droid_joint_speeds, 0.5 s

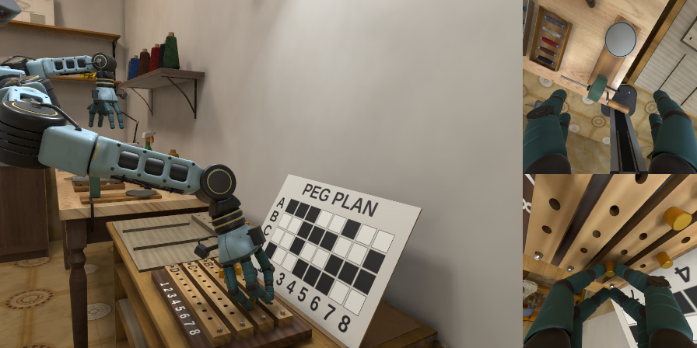R joints 110 124 -120 82 -119 57 139, 187 -774 63, 9 -43 -90, 98 21 0, 10, tips 19 -13 130, 19 13 131, -19 6 129, -19 -7 129. L joints 117 31 -97 88 -67 97 -33, 479 110 340, 0 0 -100, 0 -100 0, 112, tips 19 66 131, 19 -66 131, -19 -66 131, -19 66 131. Torso joints 663. Base. Camera -326 -1101 383, 83 54 -15, 55 -84 4

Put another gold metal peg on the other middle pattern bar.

[0.00, 0.00, 0.00, 0.00, 0.00, 0.00, 0.00, 0.79, 0.000, -0.015, 0.001, 0.000, 0.014, 0.001, 0.000, 0.024, 0.005, 0.000, -0.023, 0.005, 0.00, 0.00, 0.00, 0.00, 0.00, 0.00, 0.00, 0.00, 0.000, 0.000, 0.000, 0.000, 0.000, 0.000, 0.000, 0.000, 0.000, 0.000, 0.000, 0.000, 0.000, 0.000, 0.000, 0.000]
